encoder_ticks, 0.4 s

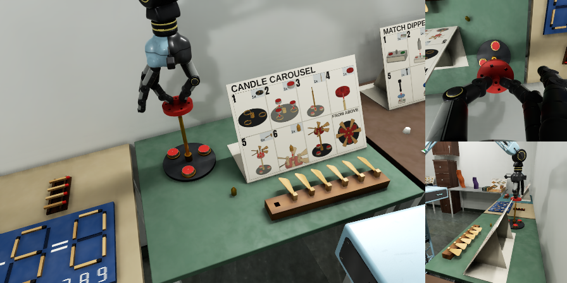R joints -33 39 1 88 2 51 -54, 682 421 262, 1 5 -100, 7 100 5, 13, tips 0 -20 175, 30 95 177, 0 16 177, -30 94 176. Torso joints 576. Camera -7 419 653, 76 -9 -64, -20 -97 -10
1675,2488,2058,3049,2067,2633,1436,13,0,-20,175,30,95,177,0,16,177,-30,94,176,576

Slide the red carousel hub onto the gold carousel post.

1675,2493,2058,3054,2068,2620,1438,0,0,-2,168,30,94,177,0,-9,165,-30,94,176,576
